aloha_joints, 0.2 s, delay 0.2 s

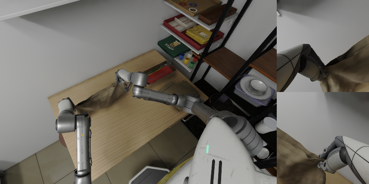R joints 30 32 -35 106 9 -62 49, 722 -165 318, 33 14 -93, 93 9 35, 0, tips 17 40 135, 28 51 135, 8 54 137, -11 51 131. L joints 25 13 -19 105 3 -67 28, 721 153 317, 34 -13 -93, -93 8 -36, 0, tips 17 -39 135, 19 -55 135, 8 -52 136, -12 -51 132. Torso joints 938. Base. Camera 167 104 1087, 44 -35 -83, -61 -80 2
[0.445, 0.236, -0.339, 1.828, 0.055, -1.170, 0.492, 0.00, 0.017, -0.039, 0.135, 0.019, -0.055, 0.135, 0.008, -0.052, 0.136, -0.012, -0.051, 0.132, 0.527, 0.557, -0.613, 1.848, 0.158, -1.079, 0.850, 0.00, 0.017, 0.040, 0.135, 0.028, 0.051, 0.135, 0.008, 0.054, 0.137, -0.011, 0.051, 0.131, 0.938, 0.000, 0.000, 0.000]

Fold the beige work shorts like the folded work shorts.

[0.361, 0.226, -0.358, 1.874, 0.013, -1.138, 0.499, 0.00, 0.021, -0.070, 0.122, 0.021, -0.038, 0.129, 0.006, -0.043, 0.131, -0.012, -0.052, 0.131, 0.448, 0.550, -0.620, 1.887, 0.091, -1.052, 0.863, 0.00, 0.020, 0.069, 0.122, 0.021, 0.038, 0.129, 0.006, 0.044, 0.131, -0.011, 0.052, 0.131, 0.938, 0.000, 0.000, 0.000]
